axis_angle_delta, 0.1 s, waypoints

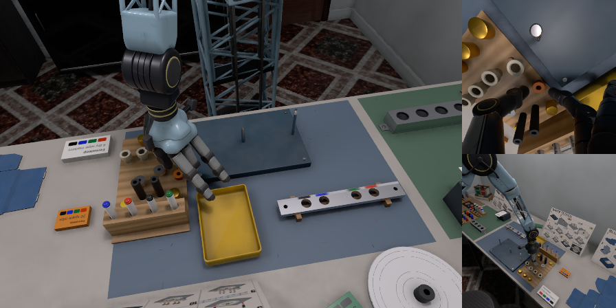R 532 -397 37, 4 -5 -100, 80 60 0, 36, tips 0 -31 176, 30 125 157, 0 28 178, -30 125 157. Base. Camera 1010 -391 620, -62 18 -77, 34 94 -6

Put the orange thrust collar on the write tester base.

position: 0.0 0.0 -0.9; rotation: 0.15 -0.40 0.90 0.3; gripper: 3.7; thumb: 0.0 0.0 0.0; index: 0.0 0.0 0.0; middle: 0.0 0.0 0.0; ring: 0.0 0.0 0.0
base: 0.0 0.0 0.0
